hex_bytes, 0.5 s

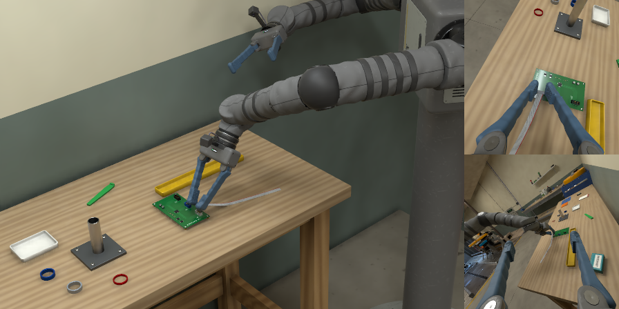R 12 892 2031, -39 11 -91, -82 41 40, 124. L -144 1105 1642, -45 78 -43, -72 -4 69, 16. Camera 1151, -3 51 86, 100 5 0

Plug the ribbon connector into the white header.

8008008008008008000007FC80080E800800800FFC
